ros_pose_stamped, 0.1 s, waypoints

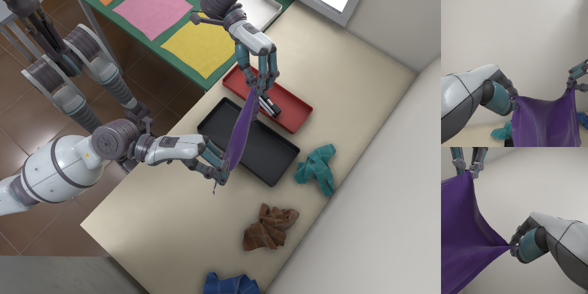R 667 -23 347, 81 7 -58, 47 51 72, 0, tips 21 54 151, 31 69 154, 6 66 152. L 597 220 354, 54 -46 -70, -83 -15 -54, 0, tips 21 -51 152, 30 -67 154, 6 -62 154. Base. Camera 784 -165 1047, -21 27 -94, 78 63 0
right_pose: {position: {x: 0.6669, y: -0.0235, z: 0.3474}, orientation: {x: 0.424, y: 0.781, z: 0.252, w: 0.383}}
right_gripper: {position: 0.0000}
right_thumb: {thumb_x: 0.0207, thumb_y: 0.0536, thumb_z: 0.1507}
right_index: {index_x: 0.0307, index_y: 0.0686, index_z: 0.1539}
right_middle: {middle_x: 0.0055, middle_y: 0.0660, middle_z: 0.1525}
left_pose: {position: {x: 0.5967, y: 0.2200, z: 0.3539}, orientation: {x: -0.654, y: 0.651, z: -0.384, w: 0.029}}
left_gripper: {position: 0.0000}
left_thumb: {thumb_x: 0.0209, thumb_y: -0.0509, thumb_z: 0.1524}
left_index: {index_x: 0.0303, index_y: -0.0667, index_z: 0.1544}
left_middle: {middle_x: 0.0062, middle_y: -0.0620, middle_z: 0.1538}
base: {forward: 0.0000, left: 0.0000, turn_left: 0.000}

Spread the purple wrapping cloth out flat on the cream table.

right_pose: {position: {x: 0.6671, y: -0.0233, z: 0.3475}, orientation: {x: 0.424, y: 0.780, z: 0.255, w: 0.384}}
right_thumb: {thumb_x: 0.0229, thumb_y: 0.0629, thumb_z: 0.1474}
right_index: {index_x: 0.0294, index_y: 0.0597, index_z: 0.1506}
right_middle: {middle_x: 0.0058, middle_y: 0.0649, middle_z: 0.1520}
left_pose: {position: {x: 0.5972, y: 0.2202, z: 0.3539}, orientation: {x: -0.652, y: 0.652, z: -0.386, w: 0.022}}
left_thumb: {thumb_x: 0.0233, thumb_y: -0.0648, thumb_z: 0.1472}
left_index: {index_x: 0.0288, index_y: -0.0561, index_z: 0.1502}
left_middle: {middle_x: 0.0066, middle_y: -0.0577, middle_z: 0.1516}
base: {forward: 0.0000, left: 0.0002, turn_left: 0.000}
